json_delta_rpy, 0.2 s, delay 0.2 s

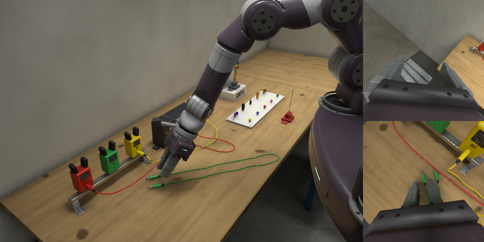R 530 -71 64, 43 25 -87, 50 -87 0, 24. L 301 422 231, 82 21 -53, 25 -97 0, 94. Base. Camera 288 582 622, 24 -84 -49, -97 -26 -2

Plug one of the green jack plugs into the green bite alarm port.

{"right": {"position": {"x": 5.3, "y": 2.7, "z": -15.1}, "rotation": {"roll": 0.0, "pitch": -0.3, "yaw": 0.4}}}
